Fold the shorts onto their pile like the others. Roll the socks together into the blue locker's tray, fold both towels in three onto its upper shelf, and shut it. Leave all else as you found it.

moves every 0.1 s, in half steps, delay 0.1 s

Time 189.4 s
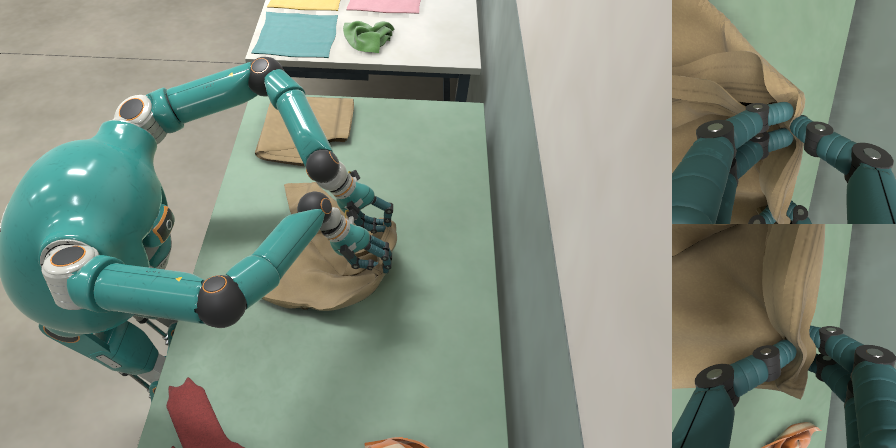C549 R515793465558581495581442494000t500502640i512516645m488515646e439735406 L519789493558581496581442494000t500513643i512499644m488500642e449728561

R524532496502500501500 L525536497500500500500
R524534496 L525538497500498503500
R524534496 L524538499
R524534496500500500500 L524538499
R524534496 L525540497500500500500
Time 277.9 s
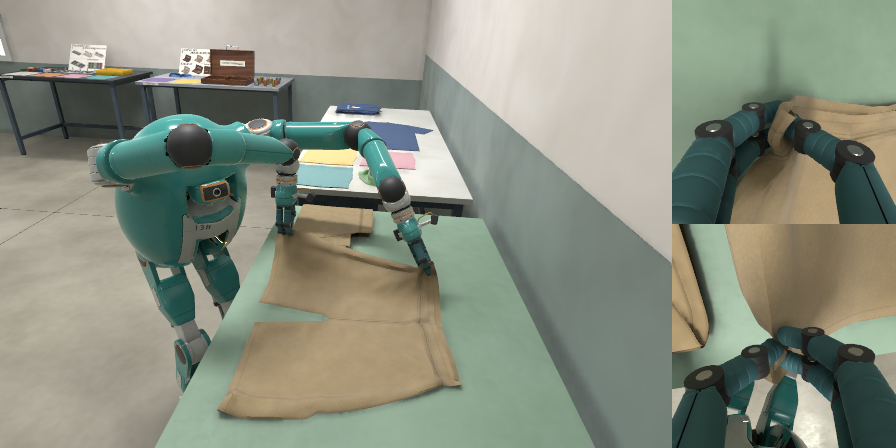C526 R468635523500600498477498403000t500491644i512502644m488503644e423558467 L565645490543583465486468406000t500505645i512495647m488495647e520579581

R498472480507502498500e477488477 L499490492
R499474479507502498500e475484477 L499490492502502501500
R500474477506504499500e477492477 L499492492
R497476478507504501500e476494476 L499494492503502500500
R499474476508504499500e477496477 L501492493
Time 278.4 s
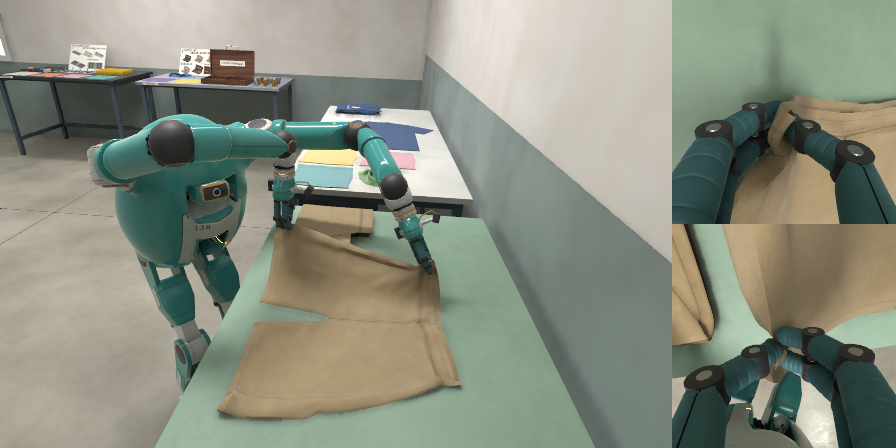C526 R468628517501600504474504403000t500491644i512502644m488503644e416555460 L564642488542584466485469406000t500505645i512495647m488495647e520578578

R497474478507504498500 L499494494
R499474479507504498500 L499490492500502500500
R499476479507504498500 L499494492502502501500
R500474477507504498500 L501492493502502501500
R499476479506502499500 L501490493
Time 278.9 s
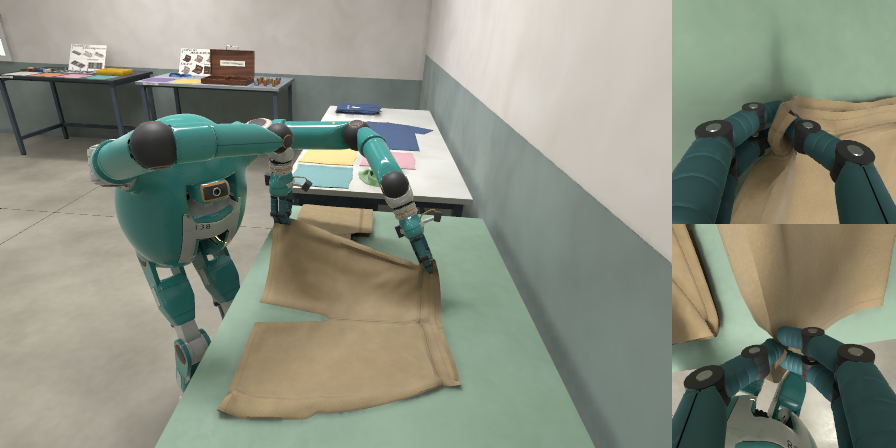C526 R468621511503599511471511405000t500491644i512502644m488503644e410554454 L564640485541585466484471406000t500505645i512495647m488495647e519578576

R498486486504502501500
hold
hold
hold
hold
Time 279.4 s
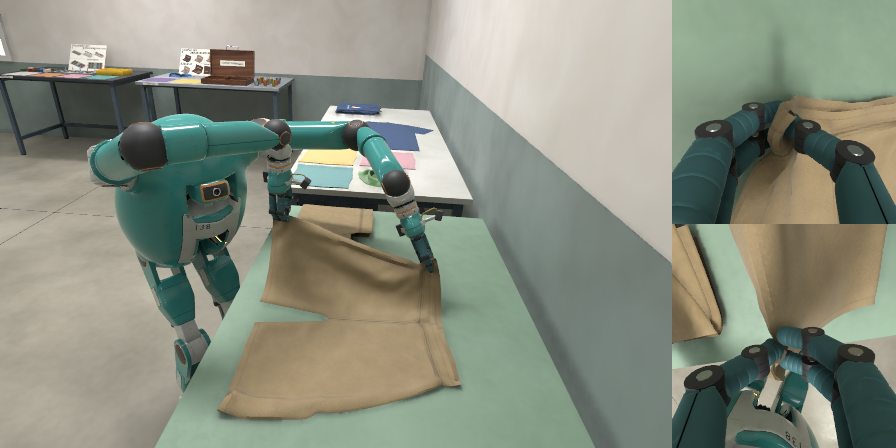C526 R467618509503599514469514406000t500491644i512502644m488503644e409554453 L564639485541585466484471406000t500505645i512495647m488495647e519577576

hold
hold
hold
hold
hold
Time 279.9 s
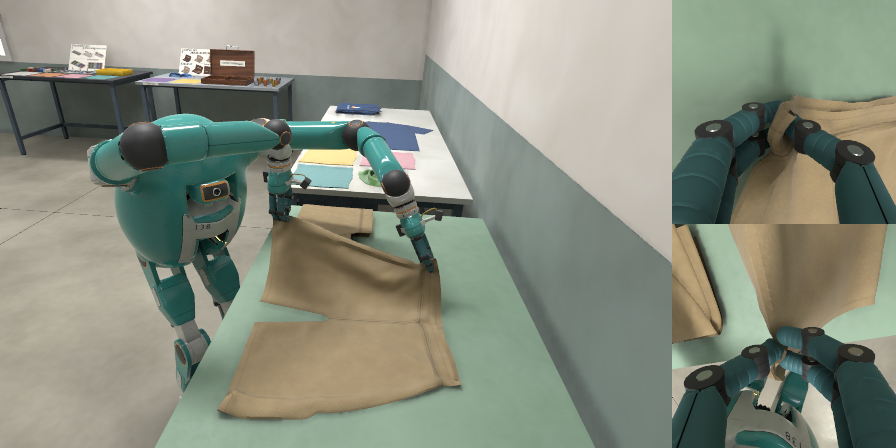C526 R467618509503599513469514406000t500491644i512502644m488503644e409554453 L564639485541585466484471406000t500505645i512495647m488495647e519577576

hold
hold
hold
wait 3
R498492486502500497500 L498496493503500500500
R497484472505502497500 L498490486506502499500
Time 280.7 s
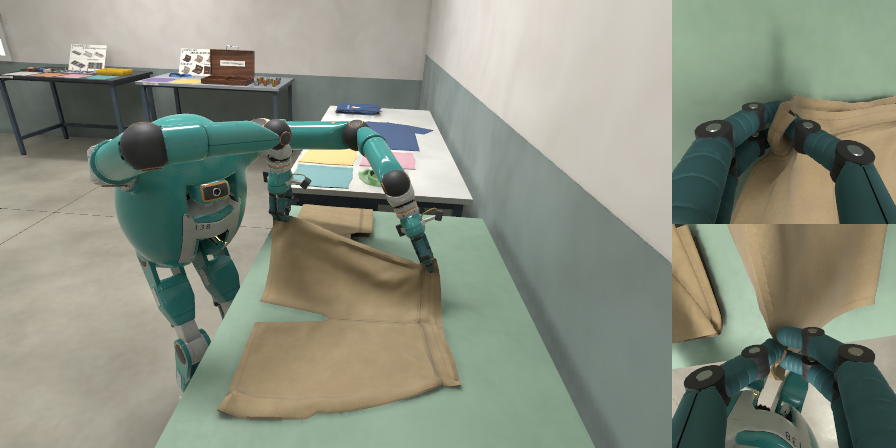C526 R467618508504599514470515406000t500491644i512502644m488503644e408555452 L564639484541585467484471406000t500505645i512495647m488495647e519577575

R497482465507502498500 L498488483506502499500
R497484465507502498500 L500490484504502498500
R498484468507502498500 L500490484505502497500
R498482468505502497500 L498488486
R496482466505502497500 L497488485506502499500
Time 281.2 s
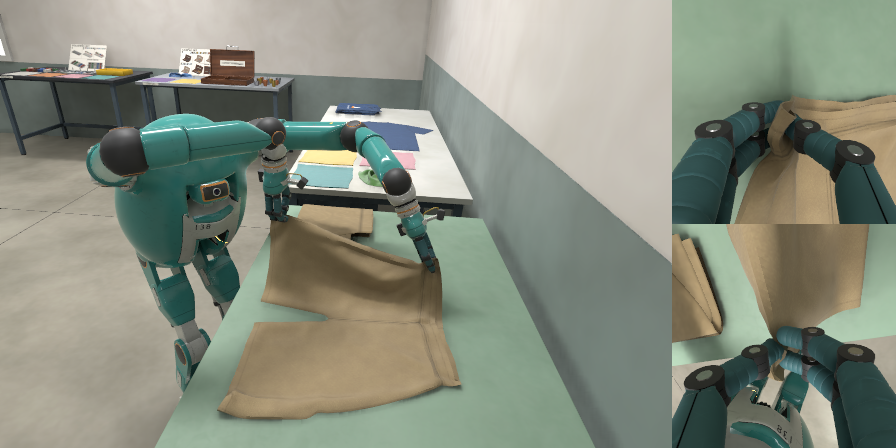C526 R467613499507598520468521408000t500491644i512502644m488503644e400556446 L564636480542586470482476405000t500505645i512495647m488495647e517576569

R496482466506502499500 L500490484506502499500
R496484466506500499500 L498490483506502499500
R498484470505500497500 L498490486504500498500
R498490480504502498500 L499492492
R499496494 L501498498501500498500
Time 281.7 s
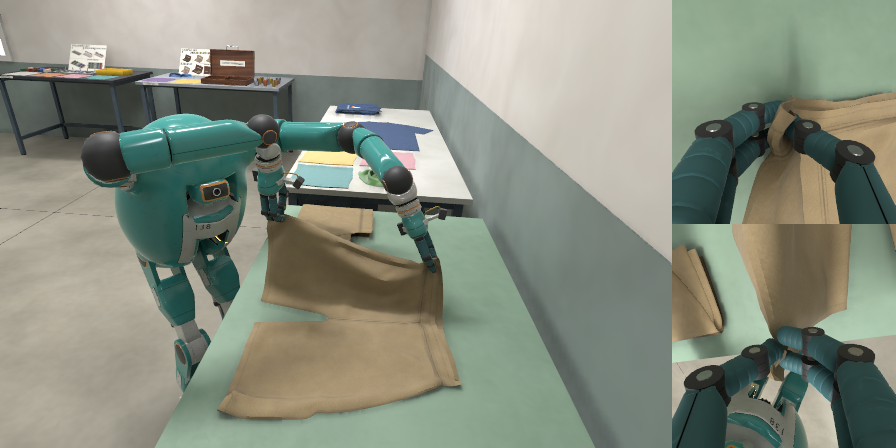C526 R466609491508596525467526409000t500492644i512503644m488503644e395557443 L563633476543587474481480404000t500505645i512495647m488495647e515576563

hold
hold
hold
hold
hold
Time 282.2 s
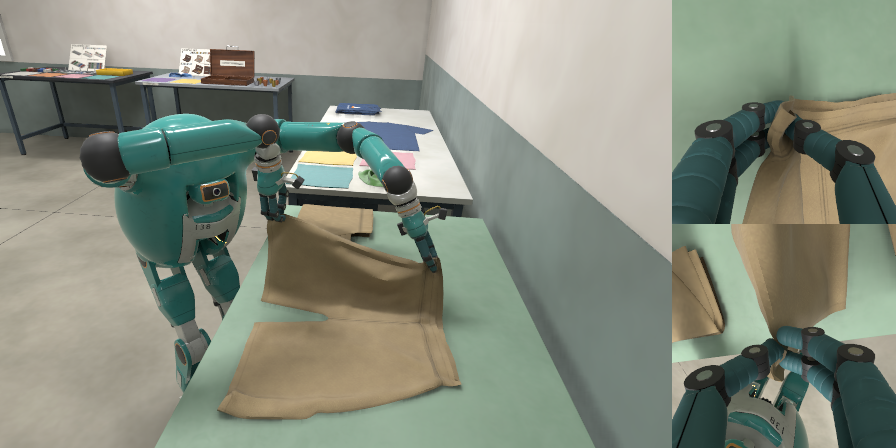C526 R466609491508597525467526409000t500492644i512503644m488503644e395557443 L564633476543586474480480404000t500505645i512495647m488495647e514576563

R500500500
B500499500
B501496502
B503493504
B505489506
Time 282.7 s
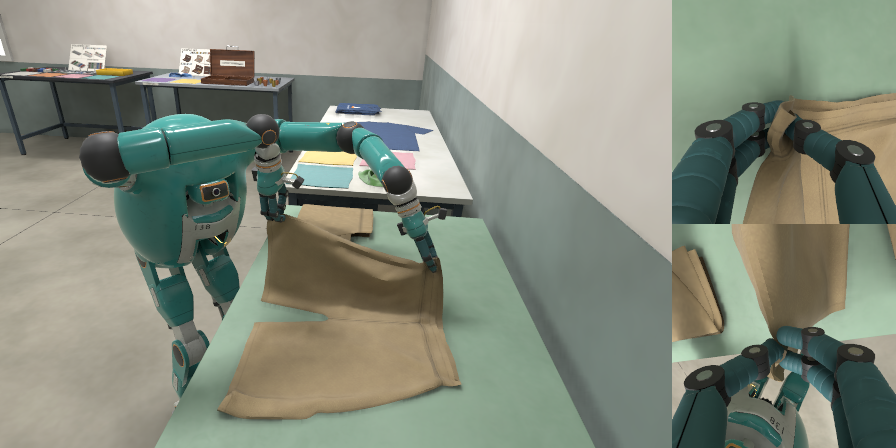C526 R466609490508597525468526409000t500492644i512503644m488503644e395557441 L563633476543586474481480404000t500505645i512495647m488495647e514576562

L500500497 B506485507
B507482509
B508479511
B509476513
B511473514
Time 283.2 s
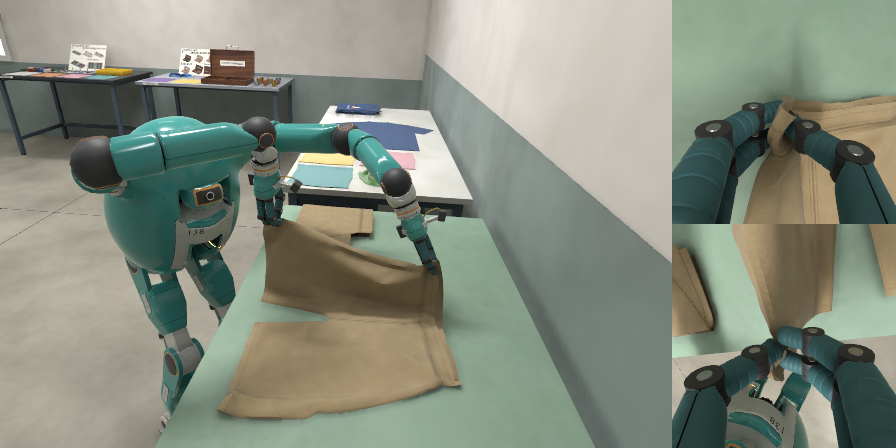C526 R465609483507597525471526408000t500492644i512502644m488503644e396557431 L562633473544586475485480403000t500505645i512495647m488495647e510576557

B512470515
B513468516
B513467518
B514465519
B514464519
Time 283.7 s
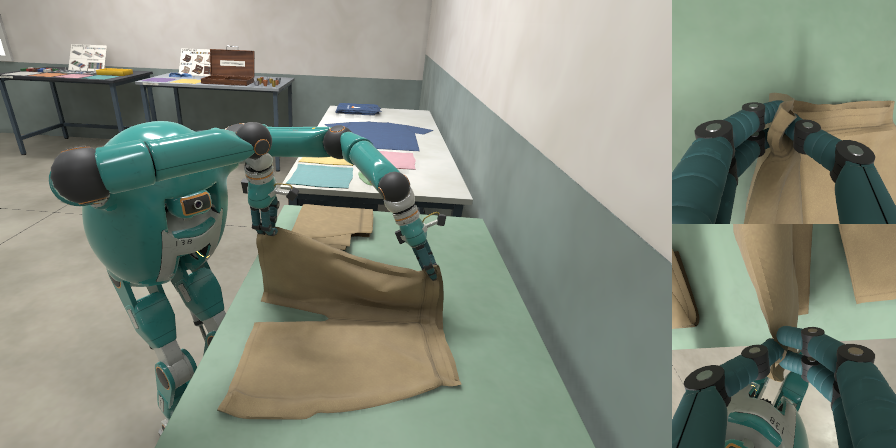C526 R463609469505597525478526406000t500492644i512502644m488503644e397557415 L561633466545586479491480402000t500505645i512495647m488495647e503576547

B515462519
B515462519
B515462520
B516462520
B516462520
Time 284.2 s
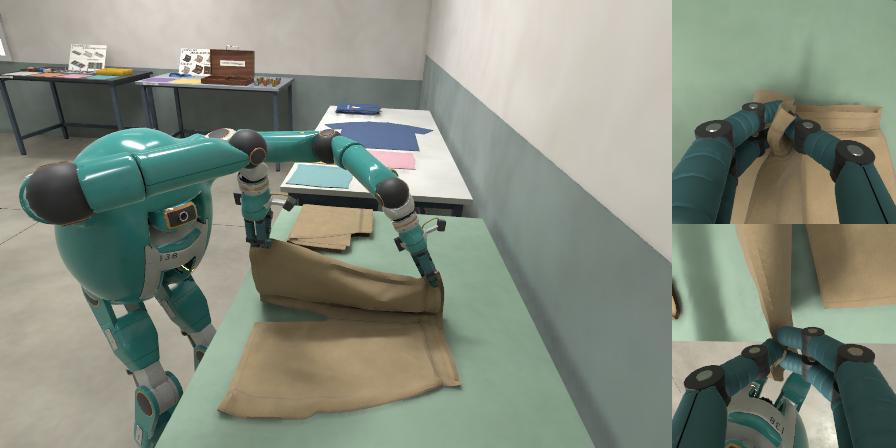C526 R462609456504597526484526405000t500492644i512502644m488503644e401557395 L560633459547586482498480402000t500505645i512495647m488495647e496576535

B515463519
B514464518
B513466518
B512468517
B512470516
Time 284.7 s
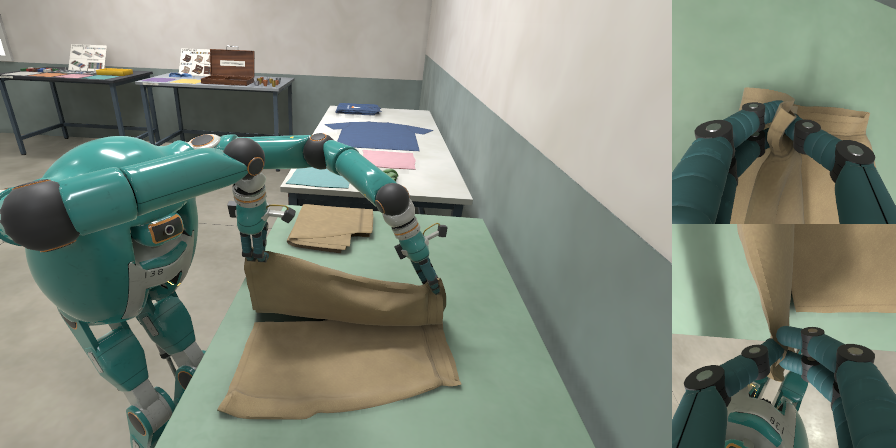C526 R462609441502597526491526404000t500492644i512502644m488503644e405557377 L560633451548586485505480402000t500505645i512495647m488495647e491576523

B511472514
B510474513
B509477512
B508481510
B506485508
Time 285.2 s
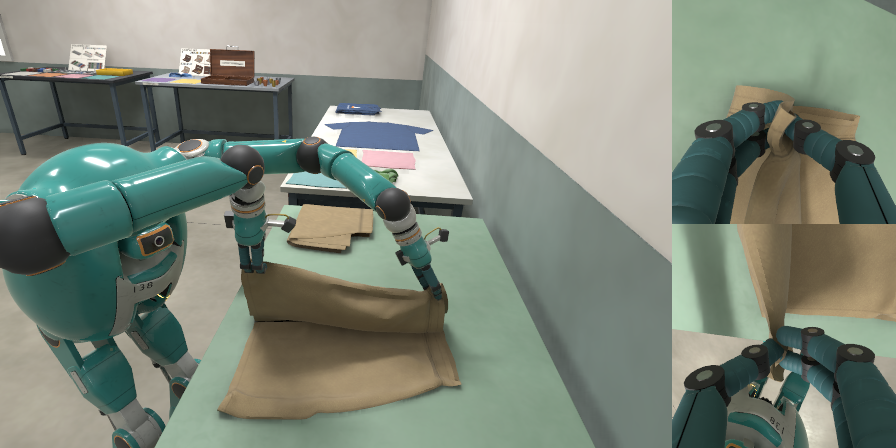C526 R463609431501597526495526404000t500492644i512502644m488503644e409557365 L560633446549586488510481402000t500505645i512495647m488495647e487576515

B505488506
B503491505
B502495503
hold
hold
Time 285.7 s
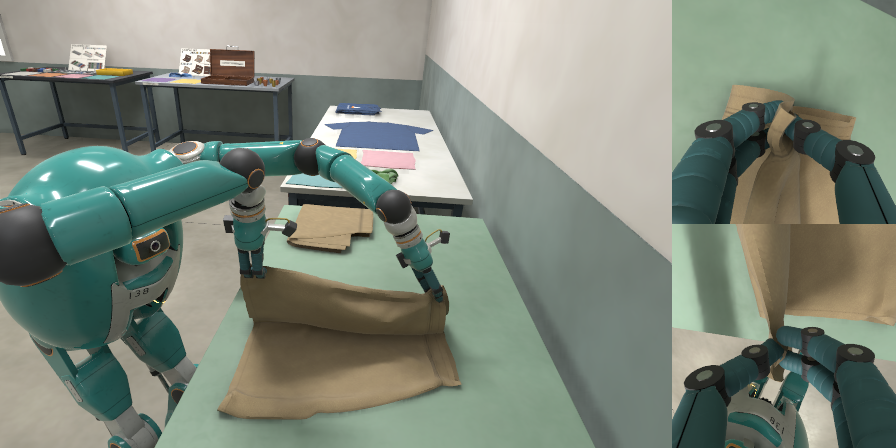C526 R463609429500597526497526404000t500492644i512502644m488503644e410557361 L560633445549586488511481403000t500505645i512495647m488495647e487576512

hold
hold
hold
hold
hold
hold
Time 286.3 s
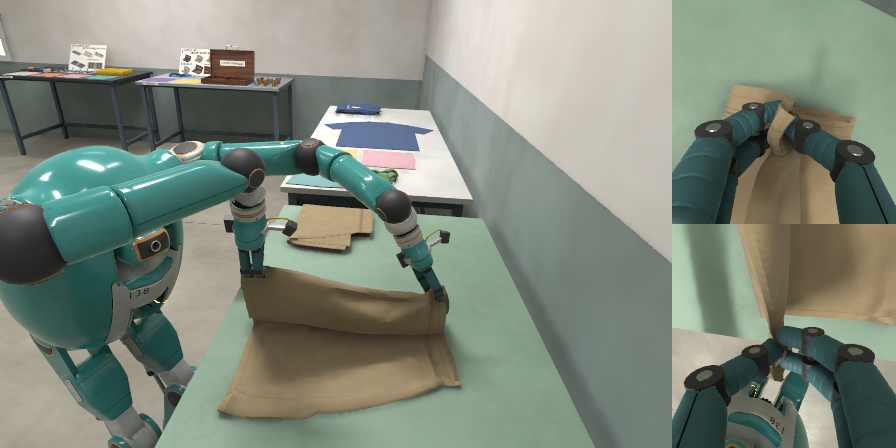C526 R463609429500597526497526404000t500492644i512502644m488503644e410557361 L560633445549586488511480403000t500505645i512495647m488495647e487576512

hold
hold
R499512489506500499500 L501506493502500497500
R497526478508500499500 L500510487504500495500
R497532469511500499500 L498514483504500495500
R497528469511500499500 L500512484505500494500
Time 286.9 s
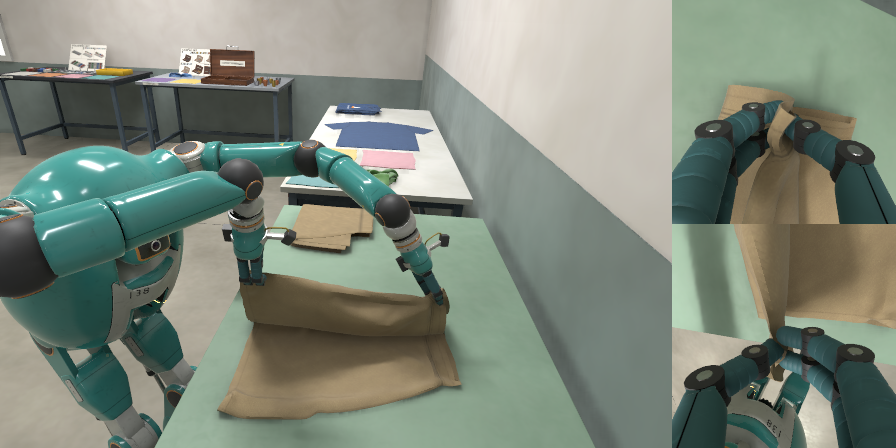C526 R463613426501595531497531405000t500492644i512502644m488503644e407561356 L560635443551585490510482402000t500505645i512495647m488495647e486577510

R497528472513500500500 L500514484505500494500
R496530473513500500500 L498514483504500495500
R497530472511500499500 L500514484505502497500
R497528472511498499500 L498512483507502495500
R497530472511498499500 L500512484505500494500
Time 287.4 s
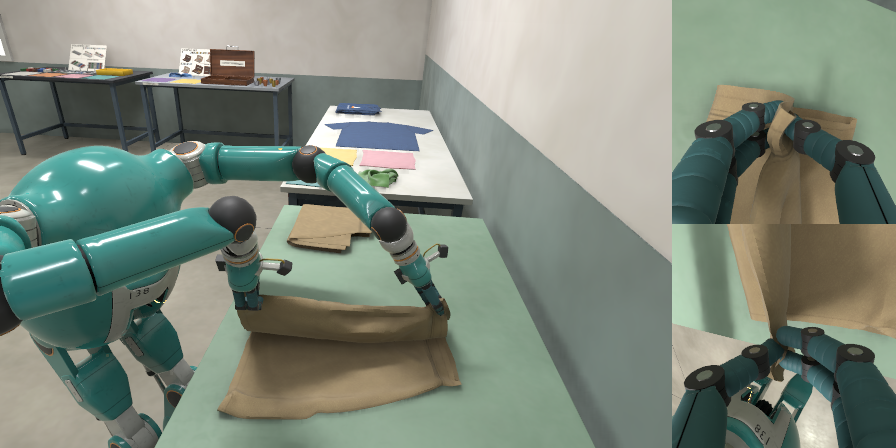C526 R462621418501591542497542409000t500492644i512502644m488503644e401569349 L560639439555583494509487401000t500505645i512495647m488495647e486579504

R498530473511500499500 L500514484505500494500
R498530473511500499500 L500514484505500494500
R497530472511500499500 L499514482504500495500
R496532473511500499500 L501514483504500495500
R496536476511500499500 L498516483505498497500
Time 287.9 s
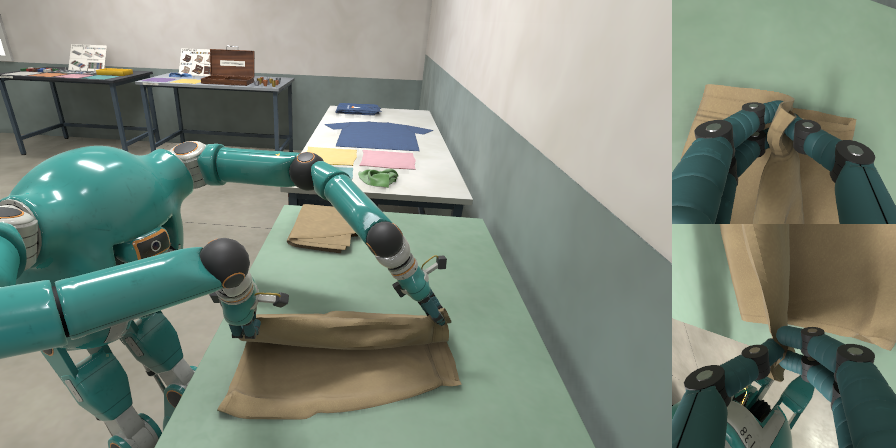C526 R461630411502586551498551414000t500492644i512502644m488503644e395577344 L560643434559581497508490401000t500505645i512495647m488495647e484582498

R497538478510500500500m500483491e482520488 L498518483507498498500
R497540478512500502500 L499520482507498498500
R497538478511500499500 L501518483505498497500
R497538478511500499500 L498518483505498497500
R497538478511500499500 L498518483505498497500
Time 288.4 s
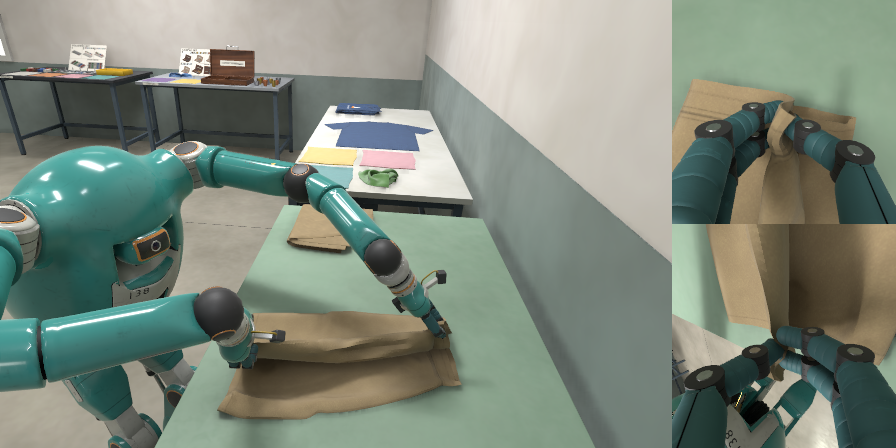C526 R460640405502580560498560420000t500492644i512502644m488502644e391584341 L560647430561579503510496401000t500505645i512495647m488495647e481586488

R497540478511500499500 L498520483507498495500
R496538476511500499500 L499518482507498495500
R497538475513500500500 L499518482507498498500
R497538478511500499500 L499518482507498498500
R498536480510500500500 L498518483505498497500
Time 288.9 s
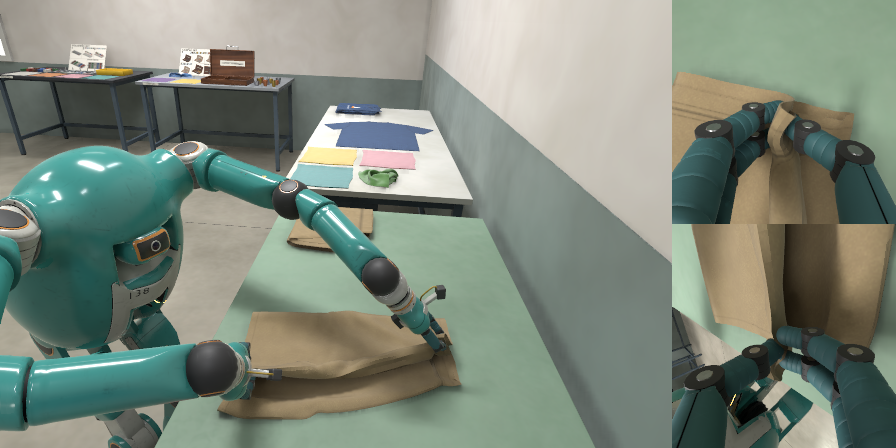C526 R459652399502572569498569428000t500492644i512502644m488502644e388593339 L559653425563577509512502401000t500505645i512495647m488495647e474594476

R498522486506500499500 L497510490
hold
hold
hold
hold
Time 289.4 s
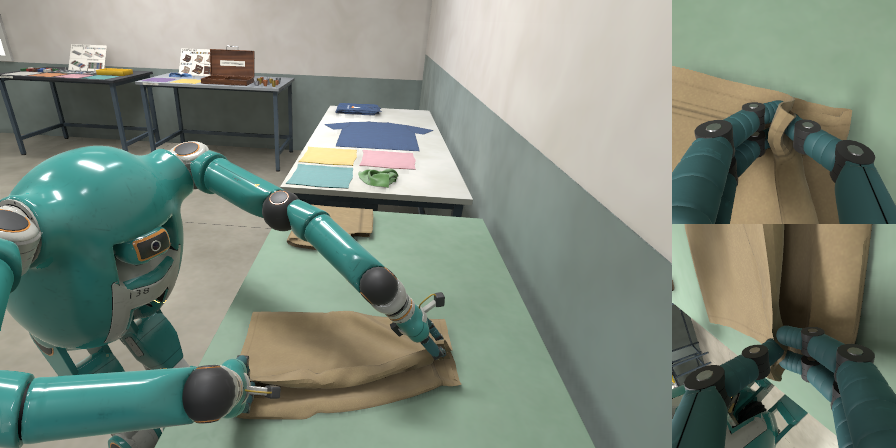C526 R459653398502571570498571429000t500492644i512502644m488502644e387595339 L559654424564576510512502401000t500505645i512495647m488495647e471596472

R499504494 L499504494497506498500
R500508487 L497506490491514495500
R500510484 L496508492488516496500
R500510484 L495508493490514497500
L497504495494510498500
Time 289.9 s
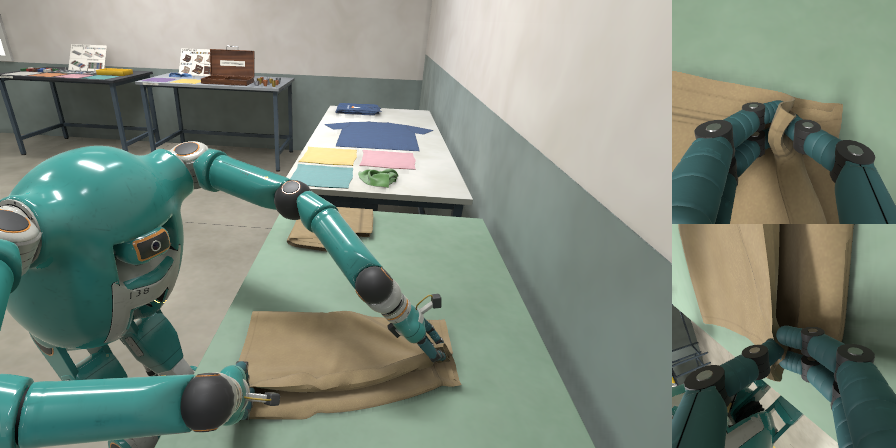C526 R459655395502571570498571429000t500492644i512502644m488502644e386596339 L558655422567574498502495400000t500505645i512495647m488495647e478592483

R498502496
L500500497
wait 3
Lt500471481i500523487m500523487
Lt500482488i500513492m500513492
Lt500505497i500493498m500493498
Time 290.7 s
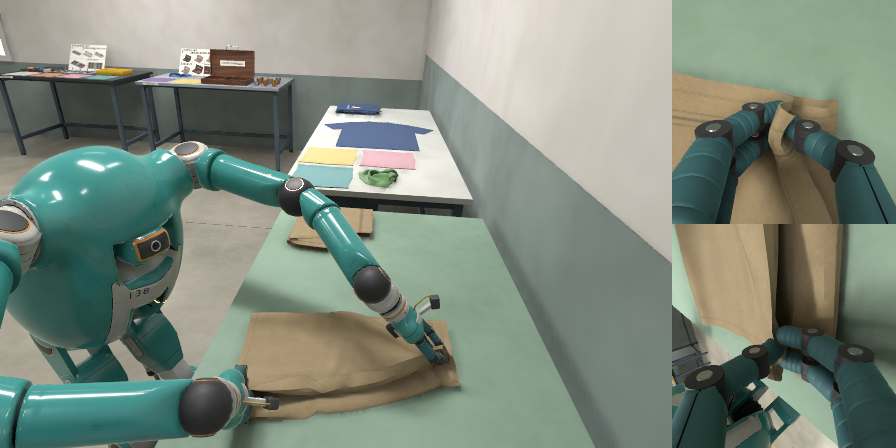C526 R459656394502571570498570429000t500492644i512502644m488502644e386596339 L558656421567574496500494400000t500505645i512494646m488494646e479592484

Lt500521500i500479500m500479500
Lt500525501i500477501m500477501
Lt500521502i500481501m500481501
Lt500508500i500492500m500492500
Li500498500
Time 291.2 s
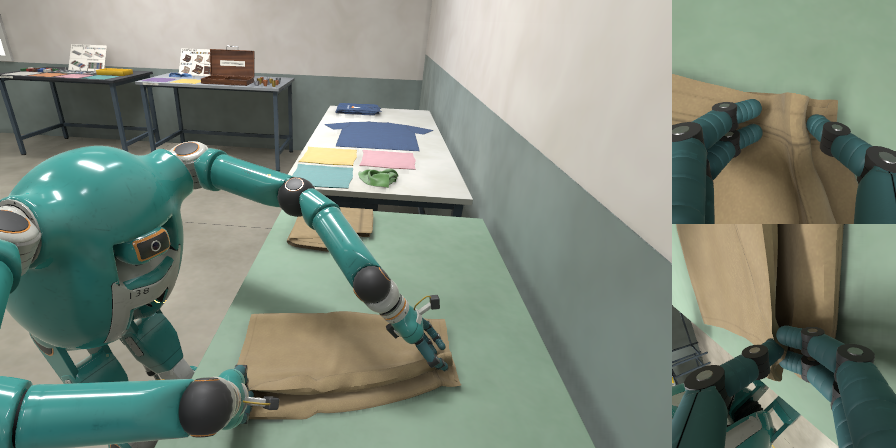C526 R459656394502571570498570429000t500492644i512502644m488502644e386596339 L558656421567574496500494400041t500530645i512471647m488472646e479592484

Lt500499500
Lt500497500i500503500m500502500
Lt500492499i500506499m500506499
Lt500489497i500509498m500509498
Lt500492498m500507499
Lt500497500i500504500
Li500501501m500501501
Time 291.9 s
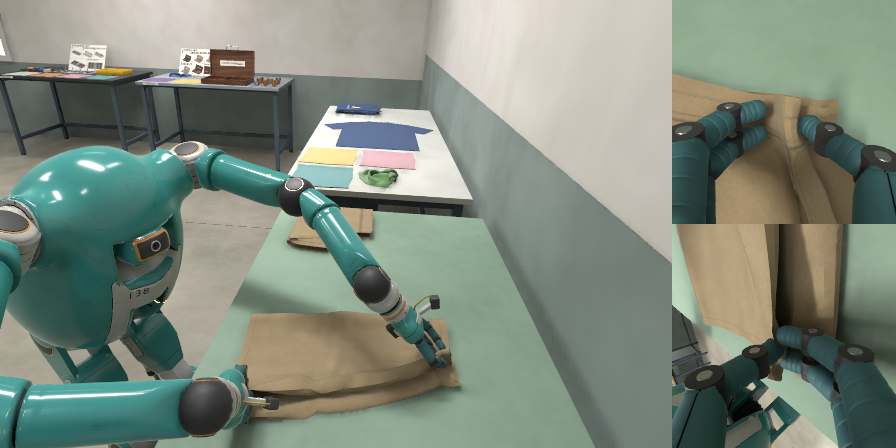C526 R459656394502571570498570429000t500492644i512502644m488502644e386596339 L558656421567574496500494400022t500520644i512480646m488480645e479592484

Lt500502501i500499501
L498502493498502499500t500501501i500500501
L494504485497504498500t500501501
L492504481497504498500
L492504481494504498500
L492504481494506498500
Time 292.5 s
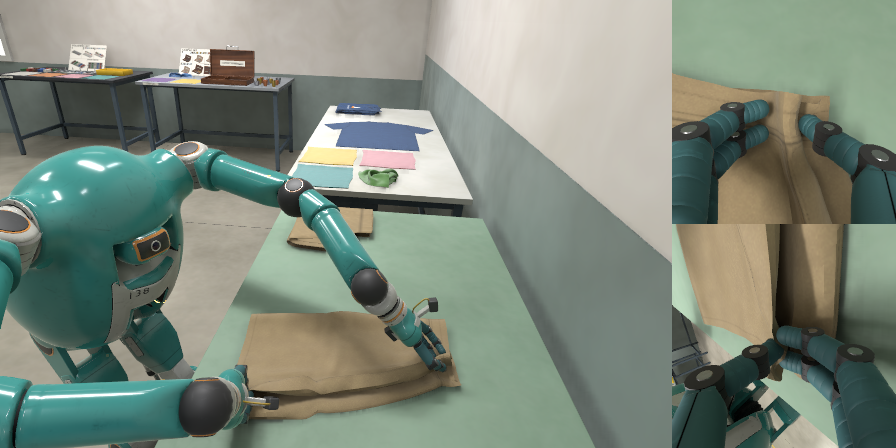C526 R459656394502571570498570429000t500492644i512502644m488502644e386596339 L557656418568573493498492400024t500521645i512480646m488480646e479592483

L494504482495506496500t500505500i500496500m500496500
L492504481495506496500t500508500i500492500m500491500
L491504480497504498500m500490500
L492502481497504498500m500492500
L492502481496504499500m500495501
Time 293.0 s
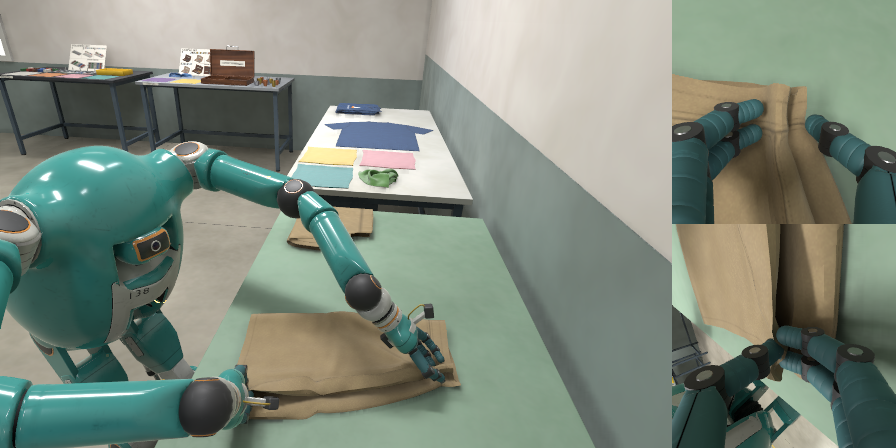C526 R459656394502571570498570429000t500492644i512502644m488502644e386596339 L555657413569571486493488401039t500528645i512473647m488471646e478593482

L491500483496504499500m500498501
L489500481496504499500m500501501
L489502478496504499500m500503500
L489502478496504499500m500504500
L491502480496504499500m500505500
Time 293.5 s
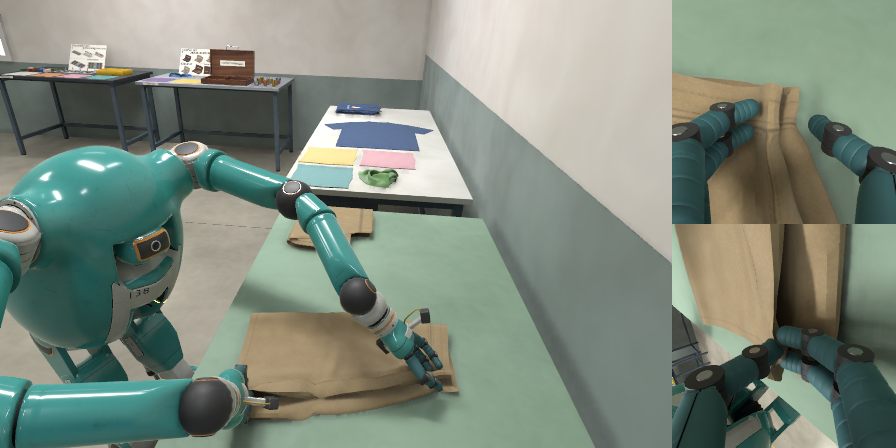C526 R459656394502571570498570429000t500492644i512502644m488502644e386596339 L552657408570569481489485402042t500529645i512472647m488468647e478593481

L489498481496504499500
L486484489499504502500m500504499
L483470496501502506500m500504499
L483460499502502507500
L483462502502502507500m500501500
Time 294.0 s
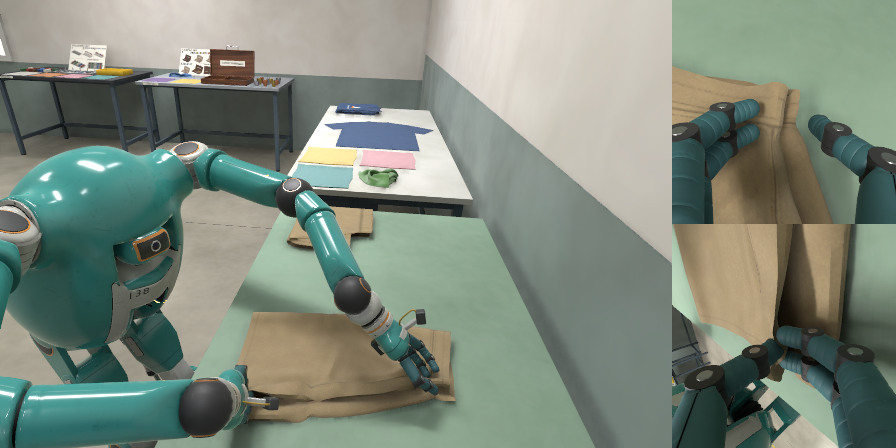C526 R459656394502571570498570429000t500492644i512502644m488502644e386596339 L548652404568570478486483402039t500529645i512472647m488473646e479589483

L483462502502502507500m500499500
L482466503504502508500
L474470510503498512500
L468476521503494515500
L466480527502492517500
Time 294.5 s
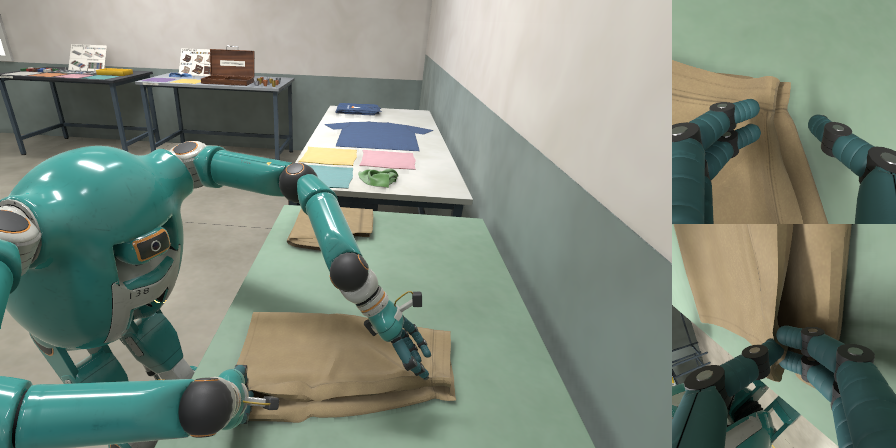C526 R459656394502571570498571429000t500492644i512502644m488502644e386596339 L541643407560578481488485402040t500529645i512472647m488472646e481581487

L464480525502492517500
L464480525503492518500
L466480527503492518500
L466478527502492517500
L464480525502492517500
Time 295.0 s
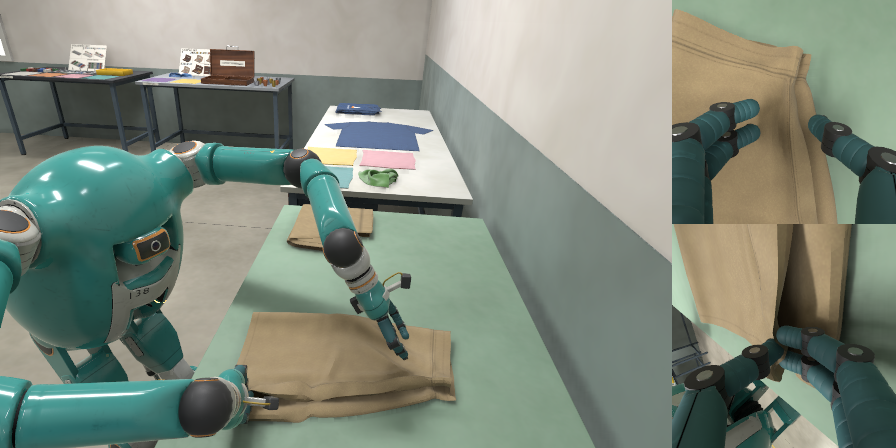C526 R459656394502571570498571429000t500492644i512502644m488502644e386596339 L533638414550586486497485401040t500529645i512472647m488472646e483575494

L466482527503490518500
L466480527502490520500
L464478525503492518500e501476518
L467482525503492515500
L480490515501496511500
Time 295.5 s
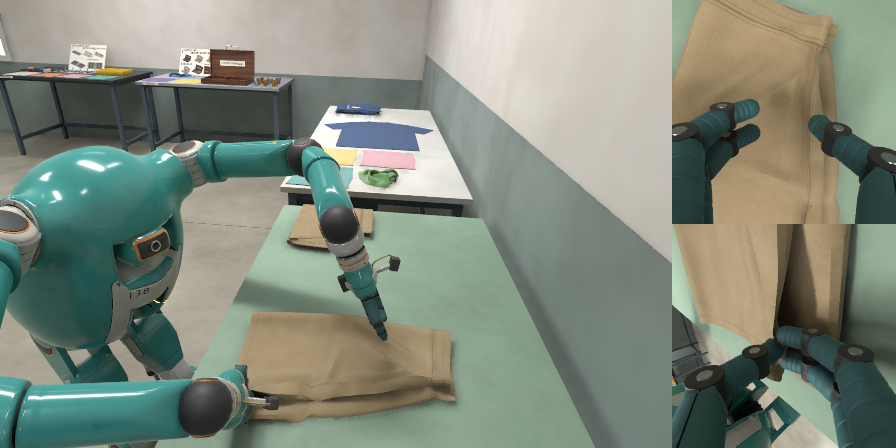C526 R459656394502571570498571429000t500492644i512502644m488502644e386596339 L522632422535593492508488401040t500529645i512472647m488472646e483570499

L495496506
L500500500
hold
Rt500524485i500484491
Rt500516491i500492495m500491495
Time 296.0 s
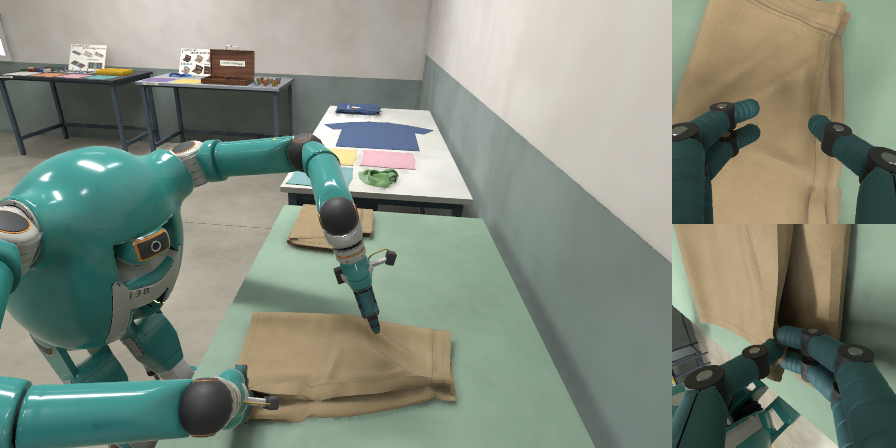C526 R459656394502571570498570429000t500492644i512503644m488503644e386596339 L521632422533594492509488401040t500529645i512472647m488472646e484570500

Rt500500498i500507500m500506500
Rt500488502i500517503m500517503
Rt500485502i500518503m500519503
Rt500486502i500515502
Rt500494501i500506501m500507501
Rm500502500
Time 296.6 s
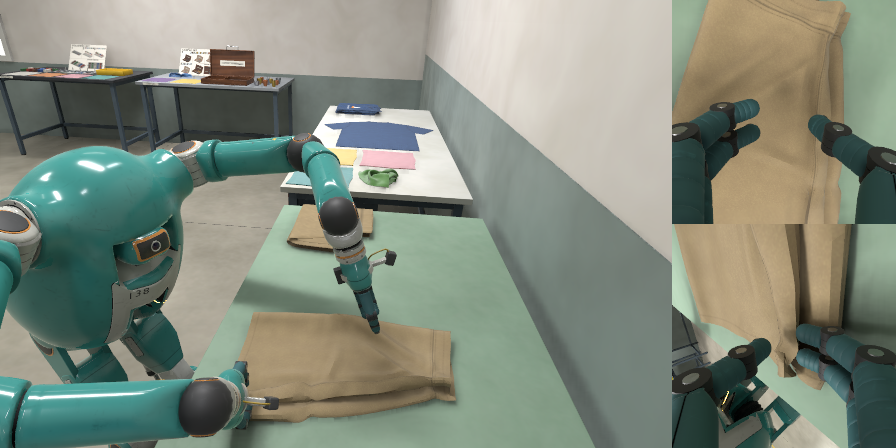C526 R459656394502571570498570429026t500478645i512521646m488521647e386596339 L521632422533594492509488401040t500529645i512472647m488472646e484570500

hold
Rm500499500
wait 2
R501502493489500501500t500494500i500506500m500507500 L501496506501500498500t500509500i500491500m500491500
R500504484479500501500m500507500 L501492511501500496500t500513500i500487500m500487500
R499504479474500500500 L503488515501502496500
R498504480473500502500i500503500e504468501 L503490515m500493500
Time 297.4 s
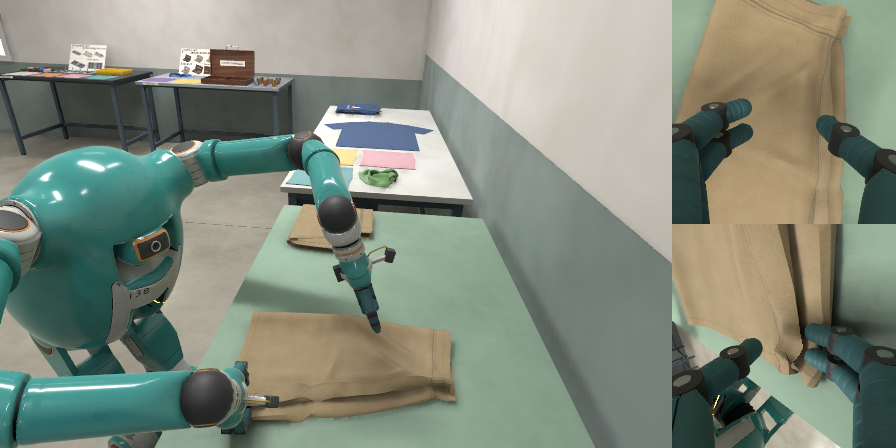C526 R459657390502581559498559419038t500472646i512526647m488527647e387593339 L521630425535593492508489401062t500541645i512461647m488461646e484568502

R498504480473500502500e509468502 L502490514501502498500
R501504480474500500500 L502490514502502497500
R498506480476500501500 L502492514502502497500
R499500479479500501500 L503488512502502497500
R498500480480500502500 L502490514502502497500
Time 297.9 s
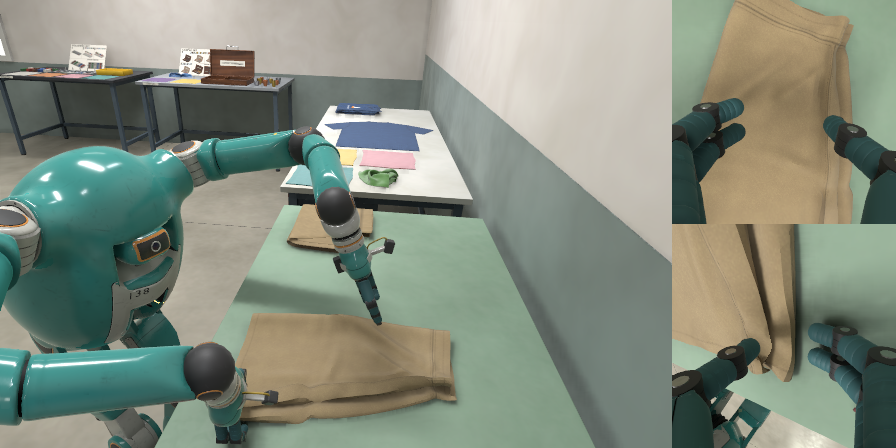C526 R458658385501591541498541409039t500471646i512528647m488528647e388586339 L522628428537593493506490401065t500542645i512459647m488459646e484567505

R498500480480500502500 L500490513
R498500480479500501500 L502490514501502498500
R499498482480502499500 L502490514502502497500
R504482488485502496500 L503488515501502496500
R509468495491504493500 L503488515501502496500
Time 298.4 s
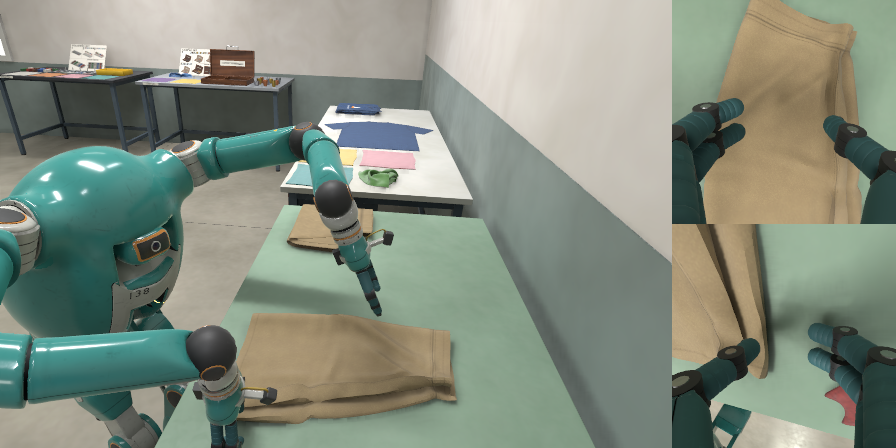C526 R458656380502597525497525403039t500471646i512528647m488528647e389582340 L522625432540592494504492400065t500542645i512459647m488459646e484564509

R512460502493504492500 L502486517502502497500
R512458502493504492500 L501486518504502495500
R511458499492504491500 L502486520
R513458503492504491500 L503486518502502497500
R520458513493504489500 L503486518502504497500
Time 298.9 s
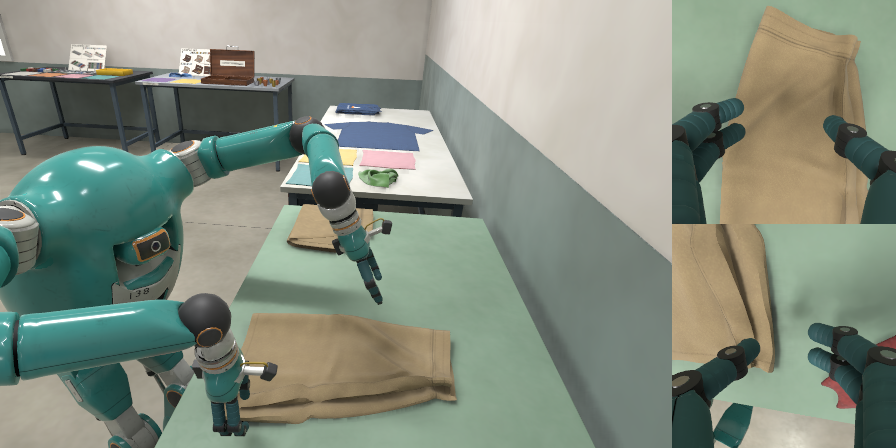C526 R463644380512598517495518402039t500471646i512528647m488528647e388576340 L523620437543590495501494400065t500542645i512459647m488459646e484562514

R527456521493502487500e511476509 L502486520502504494500
R531454525491502485500e514472511 L502486520
R530454527491502485500 L502486520502502497500
R530456527493502487500 L502488520502502497500
R530456527494502485500 L503486518504502495500
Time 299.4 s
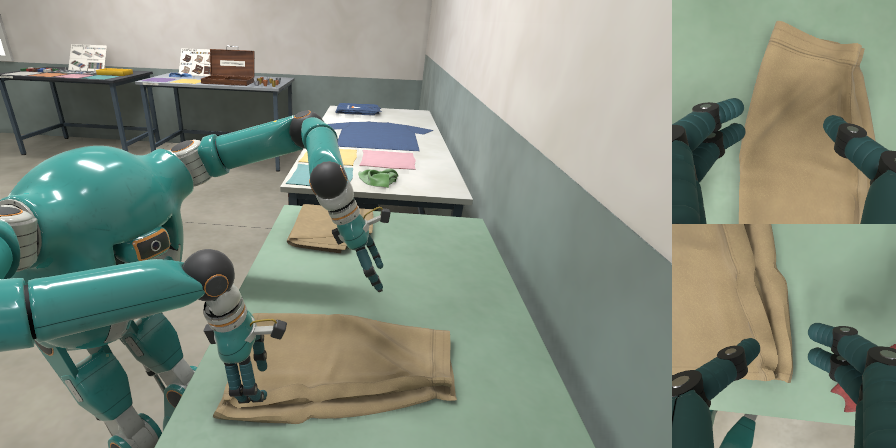C526 R470633386525596510495512401039t500471646i512528647m488528647e391570343 L524617442546589496499496400065t500542645i512459647m488459646e483560519

R532456528492502484500 L503484518504502495500
R532454528492502484500 L501484518501504496500
R530454527491500485500 L502486520501504496500
R530456527491500485500 L502486520502502497500
R531454525492502484500 L503486518504502495500
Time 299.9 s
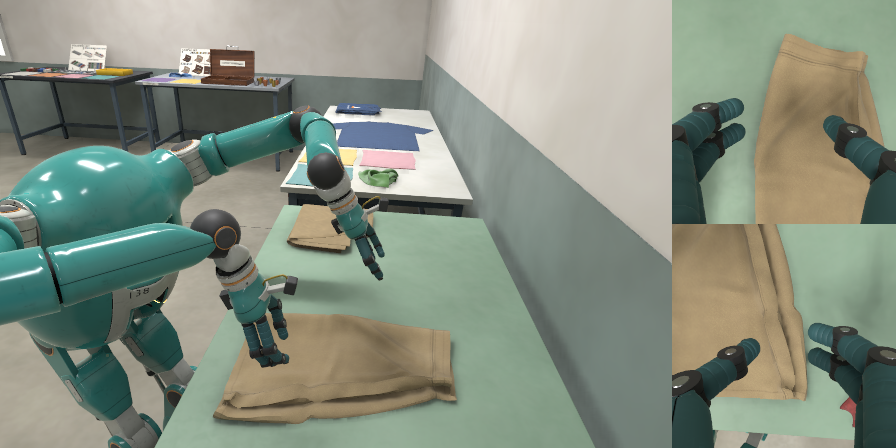C526 R480619394540592502495505400039t500471646i512528647m488528647e397565347 L525612448550586496496498400065t500542645i512459647m488459646e482558524

R531456525492502484500 L503486518
R530454527492502484500 L502486520502502497500
R530456527493502487500 L502486520501502496500
R519474515496502492500e512484514 L501492511501502496500
R506492505e502492504
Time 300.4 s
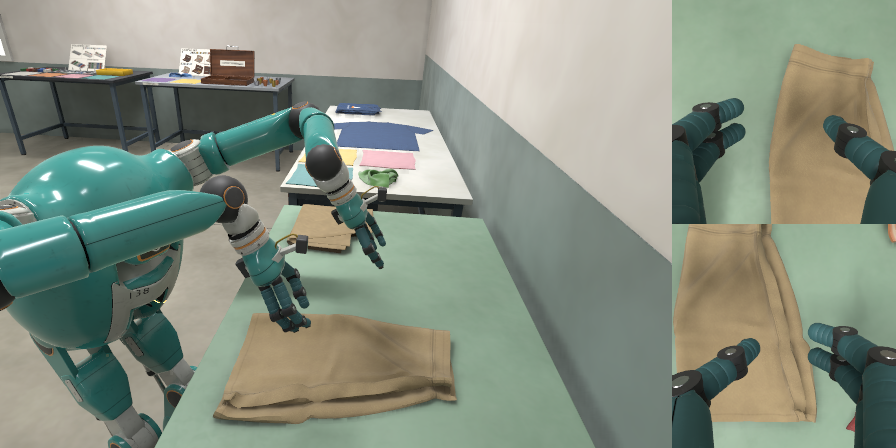C526 R487609400550587497494500400039t500471646i512528647m488528647e402560352 L525610452553585497494500400065t500542645i512459647m488459646e482556528

Re497496500
Le498496499
hold
hold
hold
